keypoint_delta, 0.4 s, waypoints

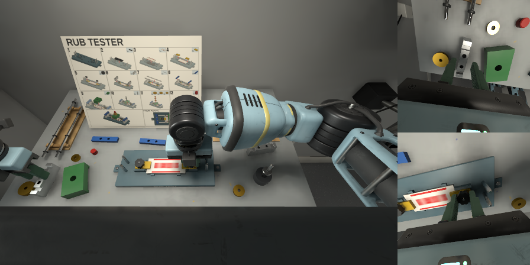R -23 465 206, 0 100 0, 100 0 2, 25. L -458 454 164, -1 100 0, 100 1 -1, 33. Base. Head 0 56. Camera 514, 0 83 56, 100 0 0

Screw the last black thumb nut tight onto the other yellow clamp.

R501501500532500517467500483 L497528500502499501502500501 B500500500 E500500
